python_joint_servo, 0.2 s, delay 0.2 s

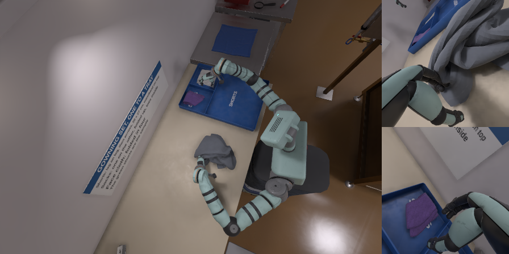R joints 91 68 -21 83 111 -124 64, 642 -328 192, 0 0 -100, 100 9 0, 49, tips 12 9 104, 18 70 105, 3 71 105. L joints 86 74 -50 103 128 -77 0, 564 172 33, 0 0 -100, -36 93 0, 49, tips 13 -9 104, 18 -70 105, 4 -70 105. Torso joints 100. Base. Camera 466 385 1213, 18 -35 -92, -96 -25 -10
right.servo_j([1.582, 1.182, -0.359, 1.457, 1.930, -2.170, 1.120])
right.gripper.move(0.049)
right.move_thumb(0.012, 0.009, 0.104)
right.move_index(0.018, 0.070, 0.105)
right.move_middle(0.003, 0.071, 0.105)
left.servo_j([1.496, 1.289, -0.879, 1.802, 2.228, -1.340, 0.004])
left.gripper.move(0.049)
left.move_thumb(0.013, -0.009, 0.104)
left.move_index(0.018, -0.070, 0.105)
left.move_middle(0.004, -0.070, 0.105)
torso.move(0.100)
base.move(0.000, 0.000, 0.000)

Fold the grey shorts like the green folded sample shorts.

right.move_middle(0.003, 0.070, 0.105)
left.servo_j([1.466, 1.281, -0.881, 1.810, 2.196, -1.312, -0.010])
left.gripper.move(0.050)
left.move_middle(0.004, -0.071, 0.105)
